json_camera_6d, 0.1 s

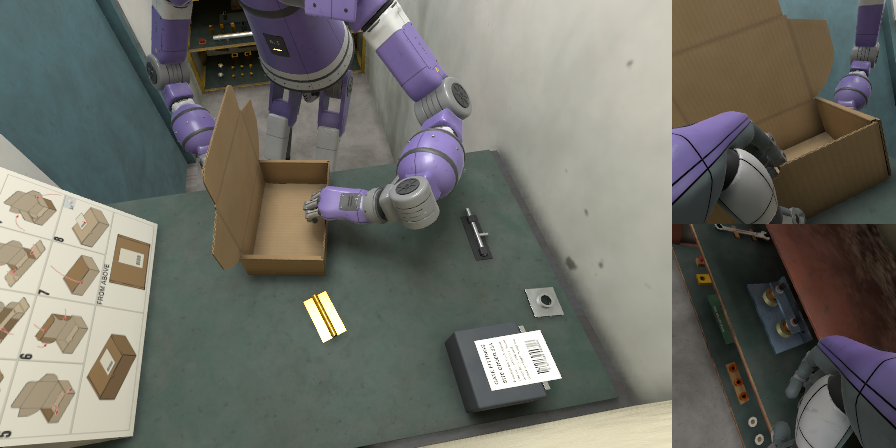R -321 -18 1178, -29 41 87, 61 77 -17, 16, tips 17 25 106, 17 69 108, 6 44 74, -10 40 66. L -17 -29 775, -27 23 93, 95 22 22, 34, tips 15 -22 124, 21 -71 125, 4 -71 125, -12 -71 122. Base. Camera 1557, -3 -53 -85
{"right": {"position": [-0.321, -0.018, 1.178], "rotation": [0.739, -0.481, 0.472, 0.610, 0.775, -0.167], "gripper": 0.016, "thumb": [0.017, 0.025, 0.106], "index": [0.017, 0.069, 0.108], "middle": [0.006, 0.044, 0.074], "ring": [-0.010, 0.040, 0.066]}, "left": {"position": [-0.017, -0.029, 0.775], "rotation": [0.150, -0.950, 0.274, 0.950, 0.215, 0.225], "gripper": 0.034, "thumb": [0.015, -0.022, 0.124], "index": [0.021, -0.071, 0.125], "middle": [0.004, -0.071, 0.125], "ring": [-0.012, -0.071, 0.122]}, "base": [0.000, 0.000, 0.000]}

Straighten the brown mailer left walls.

{"right": {"position": [-0.321, -0.018, 1.178], "rotation": [0.739, -0.480, 0.473, 0.610, 0.775, -0.167], "gripper": 0.016, "thumb": [0.017, 0.026, 0.106], "index": [0.016, 0.069, 0.108], "middle": [0.006, 0.044, 0.074], "ring": [-0.010, 0.040, 0.066]}, "left": {"position": [-0.017, -0.032, 0.771], "rotation": [0.151, -0.950, 0.275, 0.950, 0.216, 0.225], "gripper": 0.034, "thumb": [0.015, -0.022, 0.124], "index": [0.021, -0.071, 0.125], "middle": [0.004, -0.071, 0.125], "ring": [-0.012, -0.072, 0.122]}, "base": [0.000, 0.000, 0.000]}
